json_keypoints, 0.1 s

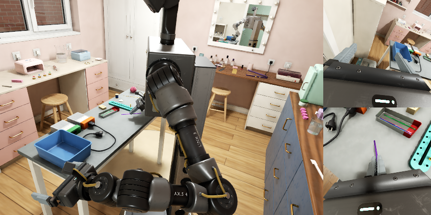R 226 -434 51, 72 15 -68, 21 -98 1, 4. L 392 456 315, 85 -43 -31, -42 -90 9, 110. Base. Camera 139 906 811, -9 -88 -46, -99 6 8
{"right": {"points": [140.2, -452.1, 132.5, 223.8, -422.5, 50.8, 228.8, -445.7, 51.0]}, "left": {"points": [290.2, 507.1, 351.9, 365.0, 397.4, 320.5, 419.6, 514.8, 309.3]}, "base": [0.0, 0.0, 0.000]}

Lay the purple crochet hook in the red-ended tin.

{"right": {"points": [185.6, -478.5, 144.9, 263.6, -437.3, 63.0, 271.0, -456.3, 62.9]}, "left": {"points": [290.8, 507.3, 351.3, 365.7, 397.6, 319.9, 420.2, 515.1, 308.8]}, "base": [-0.1, 0.0, 0.000]}
